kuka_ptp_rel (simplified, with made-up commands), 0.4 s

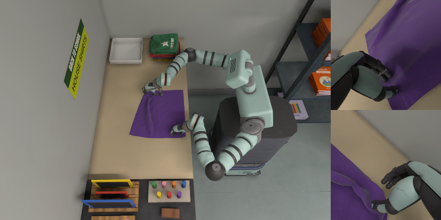R joints 101 45 -61 86 84 -110 112, 694 -110 863, 5 -1 -100, 95 -30 5, 36, tips 13 15 104, 18 64 105, 3 64 105. L joints 98 72 -73 133 83 -96 116, 517 151 812, 0 0 -100, -100 3 0, 18, tips 13 -23 104, 17 -53 105, 3 -55 105. Torso joints 91. Base. Camera 575 776 2129, 1 -52 -86, -100 0 -1

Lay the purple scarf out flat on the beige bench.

R: PTP_REL {A1 1.31, A2 -2.02, A3 0.10, A4 -4.49, A5 3.09, A6 -1.45, A7 0.01}
R: GRIP(36.8)
L: GRIP(19.3)
